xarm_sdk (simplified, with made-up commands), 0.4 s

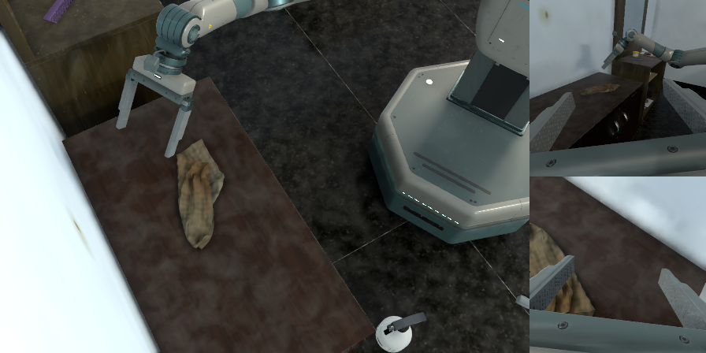R 740 -617 644, 62 0 -79, 3 -100 2, 123. L 630 175 807, 4 -100 -7, -98 -5 21, 128. Camera 1133 -57 1664, -40 -25 -88, -55 83 1
right.set_servo_cartesian([740.0, -617.0, 644.4, 178.3, -38.1, 2.6])
right.set_gripper_position(815)
left.set_servo_cartesian([629.6, 175.3, 807.1, 108.4, -77.1, -15.9])
left.set_gripper_position(850)

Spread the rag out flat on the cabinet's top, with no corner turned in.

right.set_servo_cartesian([695.4, -537.8, 715.2, 179.5, -38.0, -1.5])
right.set_gripper_position(841)
left.set_servo_cartesian([629.6, 175.2, 807.3, 108.4, -77.1, -15.8])
